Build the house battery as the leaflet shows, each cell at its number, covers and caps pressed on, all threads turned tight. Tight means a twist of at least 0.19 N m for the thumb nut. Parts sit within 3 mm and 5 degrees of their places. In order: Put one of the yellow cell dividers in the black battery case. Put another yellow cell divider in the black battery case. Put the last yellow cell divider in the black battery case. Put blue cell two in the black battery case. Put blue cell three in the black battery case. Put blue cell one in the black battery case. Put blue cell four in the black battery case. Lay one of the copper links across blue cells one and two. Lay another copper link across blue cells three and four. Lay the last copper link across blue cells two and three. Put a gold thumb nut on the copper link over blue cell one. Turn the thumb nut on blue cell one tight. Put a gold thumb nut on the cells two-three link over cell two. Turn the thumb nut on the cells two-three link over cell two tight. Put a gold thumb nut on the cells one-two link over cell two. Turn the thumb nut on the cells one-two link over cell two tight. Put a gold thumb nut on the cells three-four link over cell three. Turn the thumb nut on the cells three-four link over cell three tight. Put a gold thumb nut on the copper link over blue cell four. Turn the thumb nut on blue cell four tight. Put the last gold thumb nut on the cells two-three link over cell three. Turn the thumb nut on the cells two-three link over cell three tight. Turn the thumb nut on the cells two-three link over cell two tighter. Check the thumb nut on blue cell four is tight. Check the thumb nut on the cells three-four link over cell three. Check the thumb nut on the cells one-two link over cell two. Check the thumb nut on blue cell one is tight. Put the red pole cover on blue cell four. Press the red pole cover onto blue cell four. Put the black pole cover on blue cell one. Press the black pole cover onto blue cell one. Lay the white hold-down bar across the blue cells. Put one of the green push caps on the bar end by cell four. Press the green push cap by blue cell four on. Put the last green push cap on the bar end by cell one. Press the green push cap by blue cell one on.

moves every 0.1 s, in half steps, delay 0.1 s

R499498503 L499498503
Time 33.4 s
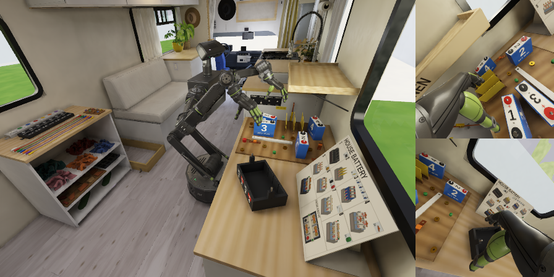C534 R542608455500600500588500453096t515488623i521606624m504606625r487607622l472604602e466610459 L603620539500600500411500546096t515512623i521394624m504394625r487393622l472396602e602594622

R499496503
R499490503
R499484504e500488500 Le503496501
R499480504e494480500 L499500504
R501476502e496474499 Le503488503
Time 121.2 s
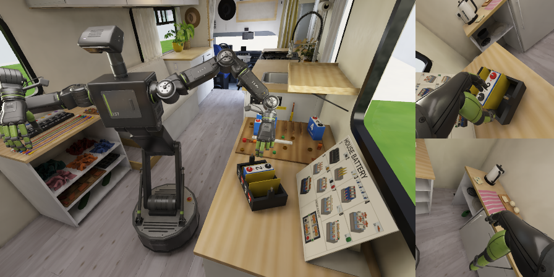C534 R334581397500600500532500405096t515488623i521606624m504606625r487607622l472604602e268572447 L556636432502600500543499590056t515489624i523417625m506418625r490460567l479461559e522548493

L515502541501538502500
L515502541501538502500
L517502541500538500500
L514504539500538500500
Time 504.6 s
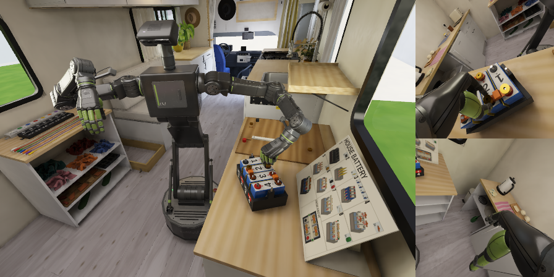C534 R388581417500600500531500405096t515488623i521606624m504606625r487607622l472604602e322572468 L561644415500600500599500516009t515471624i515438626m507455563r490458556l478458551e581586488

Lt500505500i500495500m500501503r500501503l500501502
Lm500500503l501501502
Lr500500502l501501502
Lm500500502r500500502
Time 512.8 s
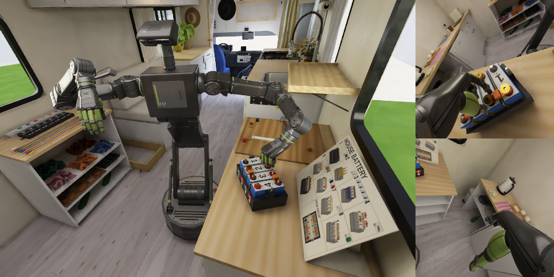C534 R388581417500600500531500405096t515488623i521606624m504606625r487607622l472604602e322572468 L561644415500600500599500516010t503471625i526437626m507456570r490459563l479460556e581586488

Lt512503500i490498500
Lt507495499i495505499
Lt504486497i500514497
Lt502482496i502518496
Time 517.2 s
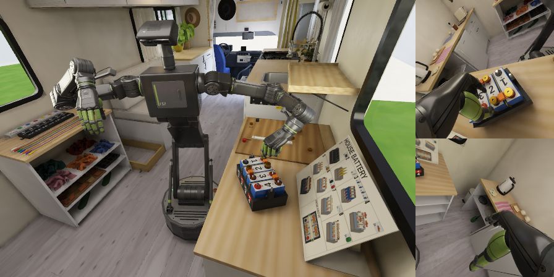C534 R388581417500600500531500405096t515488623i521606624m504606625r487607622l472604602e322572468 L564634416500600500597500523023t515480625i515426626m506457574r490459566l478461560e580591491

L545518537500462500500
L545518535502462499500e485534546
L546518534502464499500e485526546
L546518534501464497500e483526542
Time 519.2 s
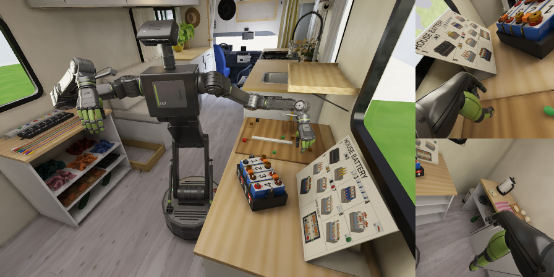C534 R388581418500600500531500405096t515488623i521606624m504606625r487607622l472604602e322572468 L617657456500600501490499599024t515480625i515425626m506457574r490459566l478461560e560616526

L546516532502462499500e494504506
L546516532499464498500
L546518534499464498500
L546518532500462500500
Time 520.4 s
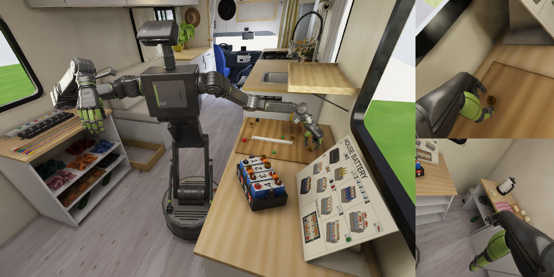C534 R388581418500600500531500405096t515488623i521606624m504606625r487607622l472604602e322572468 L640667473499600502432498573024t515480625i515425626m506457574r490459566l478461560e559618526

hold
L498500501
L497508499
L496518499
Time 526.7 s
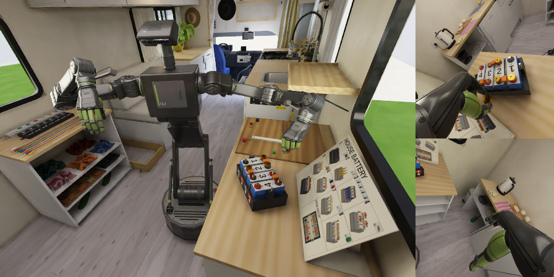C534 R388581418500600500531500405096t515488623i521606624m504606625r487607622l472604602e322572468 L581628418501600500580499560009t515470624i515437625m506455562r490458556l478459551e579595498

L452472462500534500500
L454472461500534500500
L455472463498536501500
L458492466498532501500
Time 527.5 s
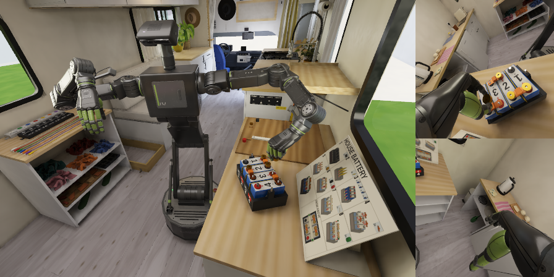C534 R388581417500600500531500405096t515488623i521606624m504606625r487607622l472604602e322572468 L564627402501600501599499517009t515470624i515437625m506455562r490458556l478459551e579561474

L501520504
hold
L497496503
hold
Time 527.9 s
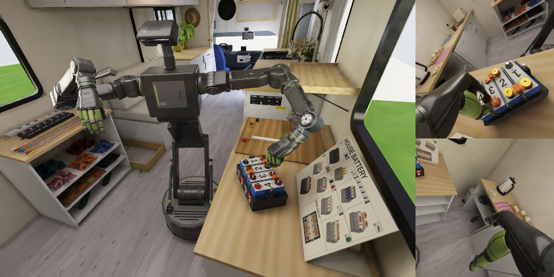C534 R388581418500600500531500405096t515488623i521606624m504606625r487607622l472604602e322572468 L564634402501600500599499516009t515470624i515437625m506455562r490458556l478459551e578562472

L496508501
L499524503
L499530504
L499520503
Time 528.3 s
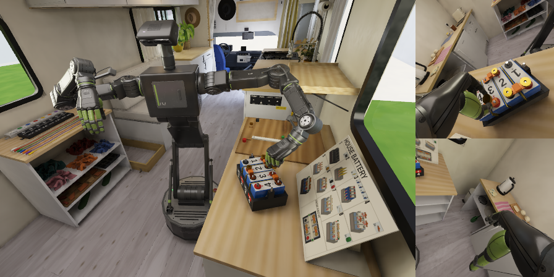C534 R388581417500600500531500405096t515488623i521606624m504606625r487607622l472604602e322572468 L564637402501600500599499516009t515470624i515437625m506455562r490458556l478459551e578562471

L499508503
hold
L497498503
hold
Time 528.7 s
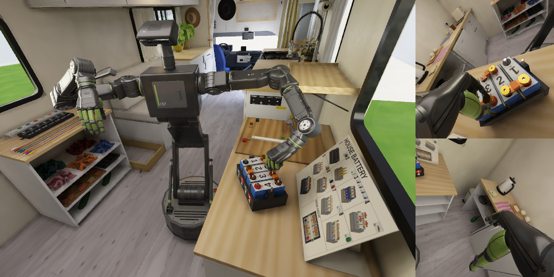C534 R388581418500600500531500405096t515488623i521606624m504606625r487607622l472604602e322572468 L564640402501600500599499516009t515470624i515437625m506455562r490458556l478459551e578563470

hold
hold
hold
L499496504
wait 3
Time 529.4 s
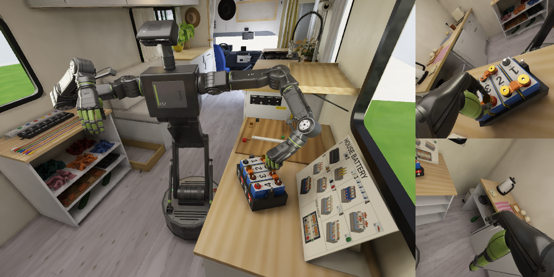C534 R388581418500600500531500405096t515488623i521606624m504606625r487607622l472604602e322572468 L564640403501600500599499516009t515470624i515437625m506455562r490458556l478459551e578563470

L499500503502502499500
L499502503
L498504501
L498504501
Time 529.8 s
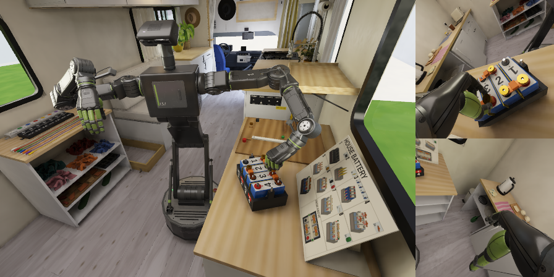C534 R388581417500600500531500405096t515488623i521606624m504606625r487607622l472604602e322572468 L564641403501600501599499515009t515470624i515437625m506455562r490458556l478459551e577563469

L499504503
L499506503
L499506503
L499504503
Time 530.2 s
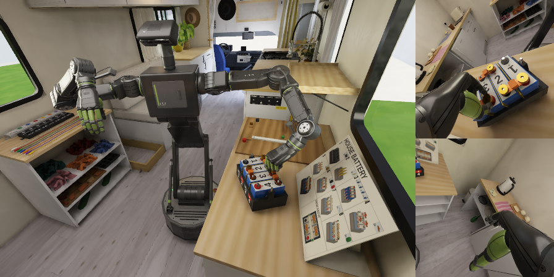C534 R388581418500600500531500405096t515488623i521606624m504606625r487607622l472604602e322572468 L564643403501600501599499515009t515470624i515436625m506455562r490458556l478459551e577563469

L499502503
hold
L499496503
hold
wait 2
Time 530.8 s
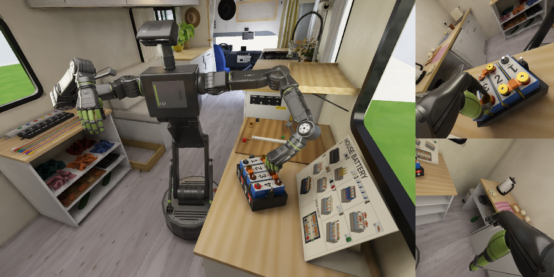C534 R388581417500600500531500405096t515488623i521606624m504606625r487607622l472604602e322572468 L564643403501600501599499515009t515470624i515436625m506455562r490458556l478459551e577563468

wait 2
Lt501491498i502509498m500500501r500500501l500500501
L499498504t500502500i500498500m500500502r500501502
Lt500505500i500495500m500500503l500501502
Lr500501502l501501502
Lm500500502r500500502
Lm500501502r500500502l501500502
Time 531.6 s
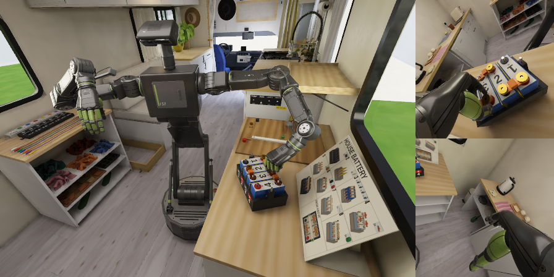C534 R388581418500600500531500405096t515488623i521606624m504606625r487607622l472604602e322572468 L564643403501600501599499515016t515474624i515432625m506455565r490459559l479460553e577563469

hold
Lt500496499i500505499m500500502r500500501
Lt501489498i501511498r500500501l500500501
Lt501484497i502516497
Lt498486497i502515496
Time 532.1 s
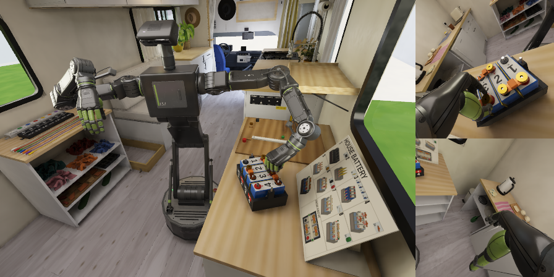C534 R388581417500600500531500405096t515488623i521606624m504606625r487607622l472604602e322572468 L564643403501600501599499515011t515471623i515435625m506455567r490459560l479460555e577563469

Lm500500501r500500501
Lt497487497i503515496
Lt498486497i504515496
Lt498485497i505515496l500500501
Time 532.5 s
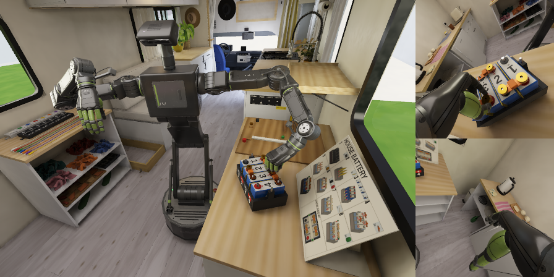C534 R388581418500600500531500405096t515488623i521606624m504606625r487607622l472604602e322572468 L564643403501600501599499515008t513469624i516436625m506455568r490459562l479460555e577563469

L498498501t499484497i504515496
Lt500484497i503516496
Lt501484497
Lt503484497i499515495
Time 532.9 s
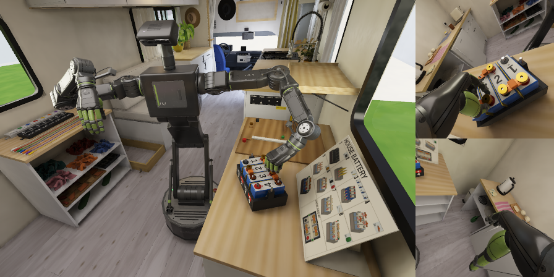C534 R388581418500600500531500405096t515488623i521606624m504606625r487607622l472604602e322572468 L564643403501600501599499515005t506467624i524439626m506455568r490459562l478460556e577563469

Lt497498500i502502500
Lt496500500i503499500
Lt496502500i504497500
Lt499503500i501496500
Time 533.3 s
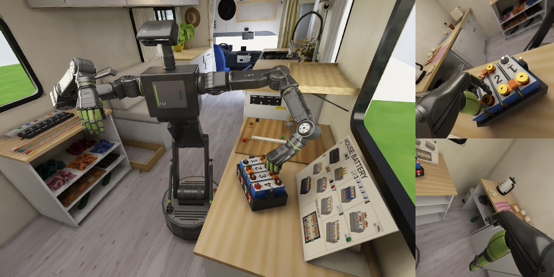C534 R388581417500600500531500405096t515488623i521606624m504606625r487607622l472604602e322572468 L564643403501600501599499515002t501466624i529441626m506455568r490459562l478460556e577563468

Lt504506500i495493500
Lt510507500i489493500
Lt513506500i487494500
Lt511502499i491499499
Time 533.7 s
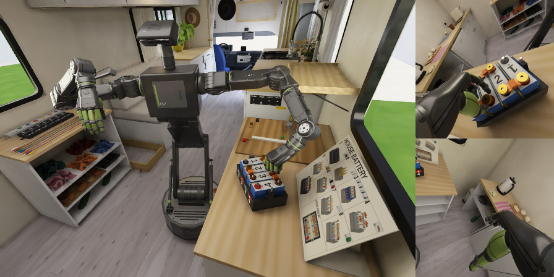C534 R388581417500600500531500405096t515488623i521606624m504606625r487607622l472604602e322572468 L564643403501600501599499515011t504471625i525435626m506455568r490459562l478460556e577563468

Lt506494498i496507498
Lt503487497i500514497
Lt501485497i501515497
Lt498487497i502514497
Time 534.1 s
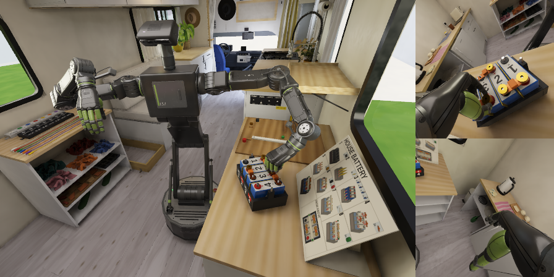C534 R388581418500600500531500405096t515488623i521606624m504606625r487607622l472604602e322572468 L564643403501600501599499515010t515470623i516436625m506455568r490459562l478460556e577563468

Lt498487497i503514496
Lt498486497i504514496
Lt498485496
Lt498484496i504515495
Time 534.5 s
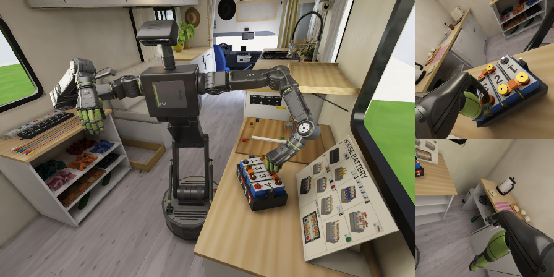C534 R388581418500600500531500405096t515488623i521606624m504606625r487607622l472604602e322572468 L564643403501600501599499515008t512469624i518437626m506455568r490459562l478460556e577563469

Lt499483497
Lt499483497i502515495
Lt502483497i500515496
Lt503484497i499515496
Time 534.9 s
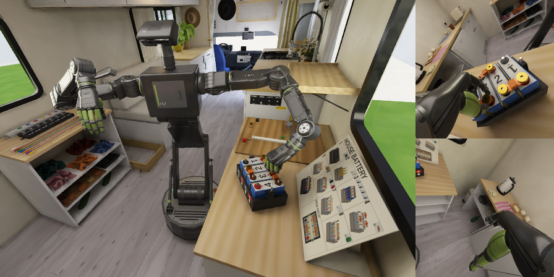C534 R388581418500600500531500405096t515488623i521606624m504606625r487607622l472604602e322572468 L564643403501600501599499515005t505467624i524439625m506455568r490459562l478460556e577563469

Lt497499500i504501500
Lt495501500i504498500
Lt497502500i503496500
Lt502505500i498494500
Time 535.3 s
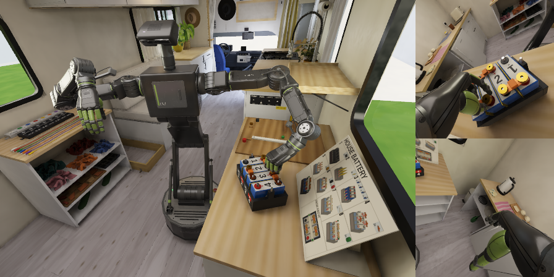C534 R388581417500600500531500405096t515488623i521606624m504606625r487607622l472604602e322572468 L564643403501600501599499515003t500466624i530441625m506455569r490459562l478460556e577563468

Lt508507500i491493500
Lt513507500i487494500
Lt512504500i489497500
Lt507497499i494504499
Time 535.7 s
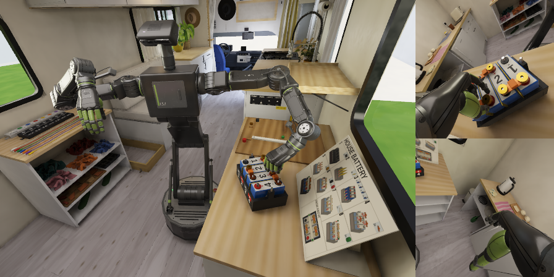C534 R388581417500600500531500405096t515488623i521606624m504606625r487607622l472604602e322572468 L564643403501600501599499515014t510473625i519433626m506455569r490459562l478460556e577563468

Lt504489498i499511498
Lt502485496i501515496
Lt499486496i502514496
Lt498486496i502514496
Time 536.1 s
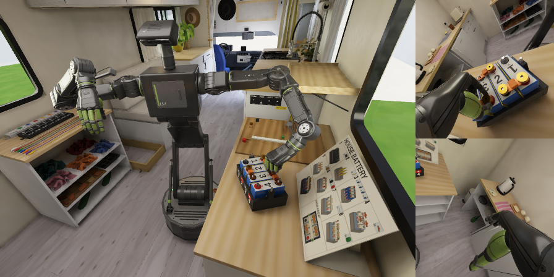C534 R388581417500600500531500405096t515488623i521606624m504606625r487607622l472604602e322572468 L564643403501600501599499515009t514470624i516436625m506455568r490459562l478460556e577563468

Li503514496
Lt498486497i504514496
Lt498485497i504515496
Lt498484497i503515496
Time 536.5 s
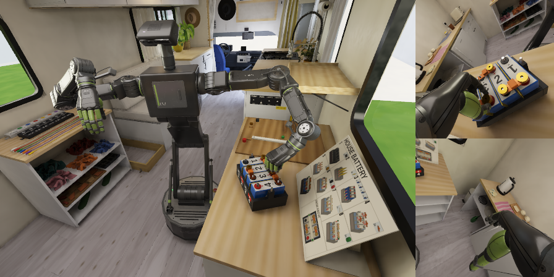C534 R388581418500600500531500405096t515488623i521606624m504606625r487607622l472604602e322572468 L564643403501600501599499515008t511469624i519437625m506455569r490459562l478460556e577563469

Lt499483497i502515496
Lt501483497i502516496
Lt502483497
Lt497497499i503502499
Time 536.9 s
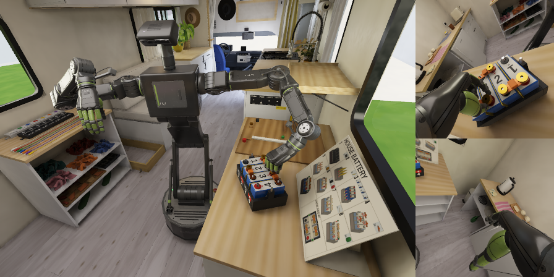C534 R388581418500600500531500405096t515488623i521606624m504606625r487607622l472604602e322572468 L564643403501600501599499515002t503465624i527442626m506455569r490459562l478460556e577563469

Lt496500500i503498500
Lt496502500i503497500
Lt500503500i500496500
Lt506506500i494493500
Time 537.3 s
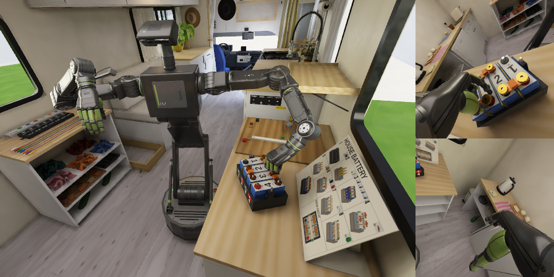C534 R388581418500600500531500405096t515488623i521606624m504606625r487607622l472604602e322572468 L564643403501600501599499515005t499467624i530439626m506455569r490459562l478460556e577563469

Lt512507500i488493500
Lt513506500i487495500
Lt509500499i491501499
Lt505492498i497508498
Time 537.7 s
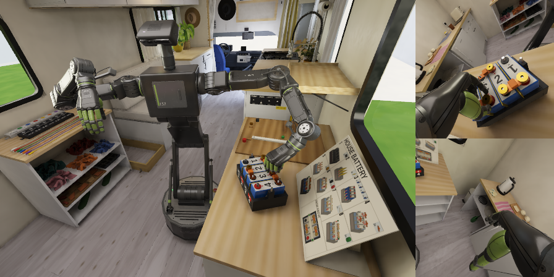C534 R388581417500600500531500405096t515488623i521606624m504606625r487607622l472604602e322572468 L564643403501600501599499515014t513473624i516433625m506455568r490459562l478460556e577563468

Lt503486497i501514497
Lt499485497i502515497
hold
Lt499486496i503514496
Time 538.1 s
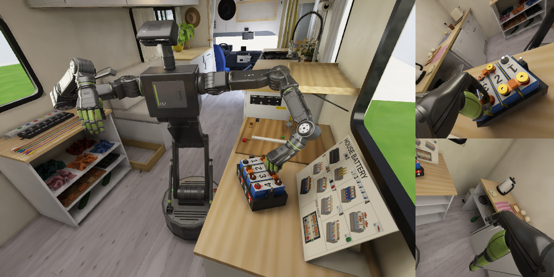C534 R388581418500600500531500405096t515488623i521606624m504606625r487607622l472604602e322572468 L564643403501600501599499515009t513470624i516436626m506455568r490459562l478460556e577563469

Lt499486496i504515495
Lt498485496i504515495
Lt498484496i504515495
Lt499483497i503516496
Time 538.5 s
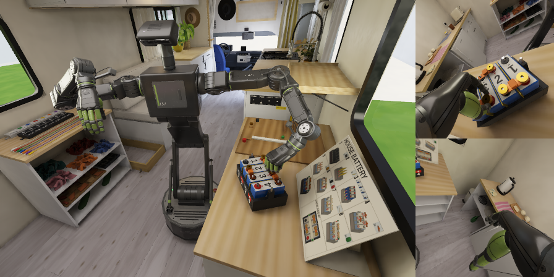C534 R388581417500600500531500405096t515488623i521606624m504606625r487607622l472604602e322572468 L564643403501600501599499515008t509469624i521437625m506455569r490459562l478460556e577563468

Lt500482497
Li499515495
Lt497496500i502503500
Lt497499500i504500500
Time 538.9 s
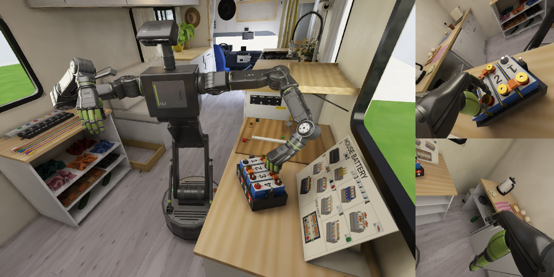C534 R388581418500600500531500405096t515488623i521606624m504606625r487607622l472604602e322572468 L564643403501600501599499515003t503466624i526441626m506455568r490459562l478460556e577563469

Lt496501500i505498500
Lt498502499i502497499
Lt503505500i496494500
Lt509507500i490493500
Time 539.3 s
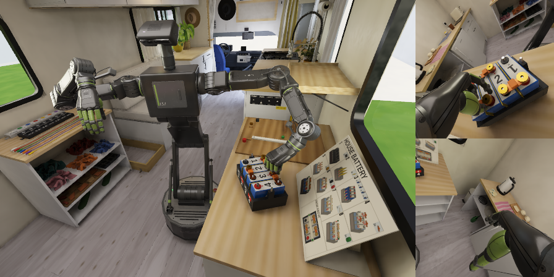C534 R388581417500600500531500405096t515488623i521606624m504606625r487607622l472604602e322572468 L564643403501600501599499515007t501468624i529438625m506455569r490459562l478460556e577563468

Lt513506500i487494500
Lt511502499i490498499
Lt507495499i495505499
Lt503488498i499513498
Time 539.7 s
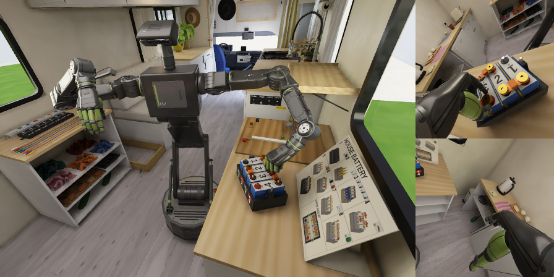C534 R388581418500600500531500405096t515488623i521606624m504606625r487607622l472604602e322572468 L564643403501600501599499515013t514472624i516433625m506455568r490459562l478460556e577563468

Lt502485497i501516497
Lt499486496i502515496
Lt498486496
Lt498485496i504515495
Lt498484496
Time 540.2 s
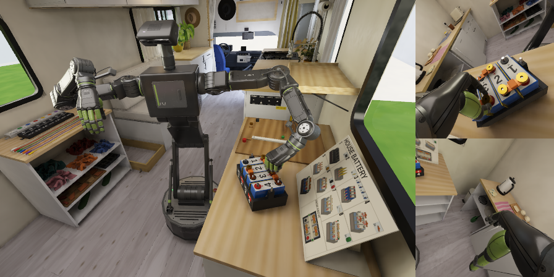C534 R388581418500600500531500405096t515488623i521606624m504606625r487607622l472604602e322572468 L564643403501600501599499515010t513470624i516436625m506455568r490459562l478460556e577563469

Lt498484496i504515495
Lt498483497i503515496
Lt499482497i502516496
Li501516496
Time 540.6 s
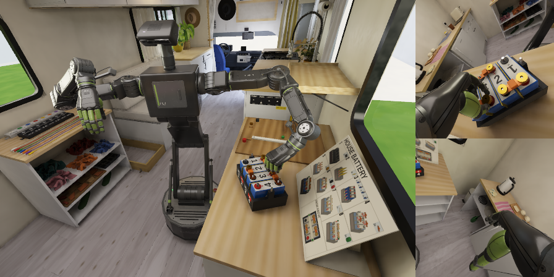C534 R388581418500600500531500405096t515488623i521606624m504606625r487607622l472604602e322572468 L564643403501600501599499515006t506468624i523438626m506455569r490459562l478460556e577563469

Lt503484497
Lt497498500i503501500
Lt496501500i504498500
Lt497503500i504497500
